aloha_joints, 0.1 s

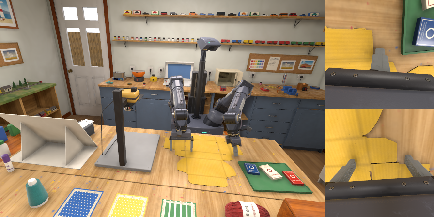R joints -20 47 -20 68 -2 63 7, 604 -145 18, 9 8 -99, -1 -100 -8, 110. L joints -8 46 10 72 -46 68 121, 605 174 16, 17 24 -96, 99 -6 16, 0. Torso joints 404. Base. Camera 1434 -185 627, -92 -9 -39, -11 99 3
[-0.132, 0.802, 0.173, 1.259, -0.812, 1.193, 2.110, 0.00, -0.346, 0.814, -0.344, 1.186, -0.038, 1.108, 0.125, 1.00, 0.404, 0.000, 0.000, 0.000]

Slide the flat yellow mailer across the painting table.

[-0.136, 0.756, 0.166, 1.354, -0.815, 1.156, 2.148, 0.00, -0.368, 0.765, -0.350, 1.287, -0.048, 1.056, 0.137, 1.00, 0.404, 0.000, 0.000, 0.000]
